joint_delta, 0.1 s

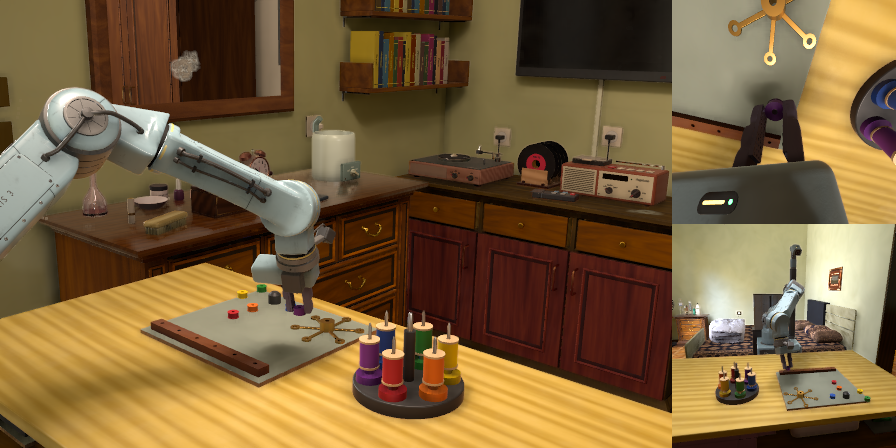R joints -22 53 -44 80 43 61 98, 720 8 95, 31 14 -94, 44 -90 1, 20. Torso joints 529. Base. Camera -86 -806 527, 71 66 -25, 68 -73 1

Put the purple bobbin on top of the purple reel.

R548479503501476525458496
